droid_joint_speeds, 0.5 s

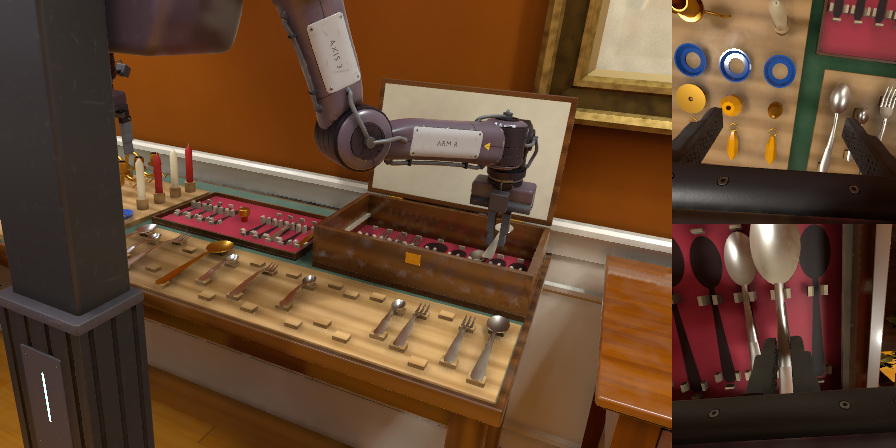R joints 13 11 37 72 -38 -82 -1, 478 -477 103, 12 0 -99, -1 -100 0, 11. L joints -27 -4 18 131 37 -97 -52, 295 361 205, 14 5 -99, 3 -100 -5, 110. Torso joints 917. Base. Camera -560 -612 495, 85 40 -36, 44 -90 5

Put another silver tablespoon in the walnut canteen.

[-0.02, 0.15, -0.25, -0.41, 0.22, 0.41, -0.04, 0.92, 0.00, 0.00, 0.00, 0.00, 0.00, 0.00, 0.00, 0.00, 0.000, 0.000, 0.000, 0.000]
